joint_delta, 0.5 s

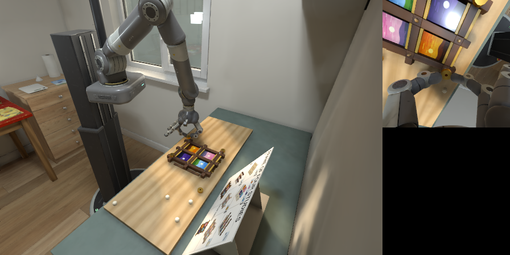R joints 25 49 29 130 -82 25 -114, 442 19 83, 0 0 -100, -100 4 0, 18, tips 0 -21 158, 30 124 157, 0 20 161, -30 126 155. Torso joints 885. Base. Camera 622 -885 729, -15 83 -54, 98 19 1

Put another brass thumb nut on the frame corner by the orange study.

R483518480490473487531485t500516489i500502498m500475486r500500500 B500500500
